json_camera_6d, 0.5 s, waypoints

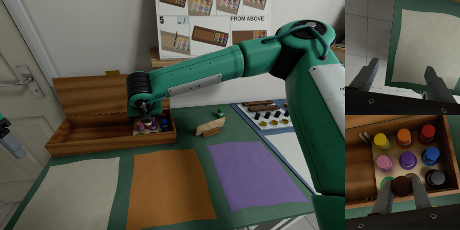R -100 18 552, -8 40 91, 99 -9 13, 30. L -425 99 341, 0 81 59, 99 -9 12, 76. Base. Head -12 36. Camera 461, 0 -81 -59
{"right": {"position": [-0.100, 0.018, 0.552], "rotation": [-0.138, -0.911, 0.388, 0.987, -0.094, 0.129], "gripper": 0.030}, "left": {"position": [-0.425, 0.099, 0.341], "rotation": [-0.150, -0.583, 0.798, 0.989, -0.092, 0.119], "gripper": 0.076}, "base": [0.000, 0.000, 0.000], "head": [-0.208, 0.627]}

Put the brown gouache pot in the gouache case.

{"right": {"position": [-0.087, 0.051, 0.585], "rotation": [-0.137, -0.912, 0.387, 0.987, -0.094, 0.128], "gripper": 0.000}, "left": {"position": [-0.425, 0.099, 0.342], "rotation": [-0.150, -0.583, 0.799, 0.989, -0.091, 0.119], "gripper": 0.076}, "base": [0.000, 0.000, 0.000], "head": [-0.206, 0.628]}
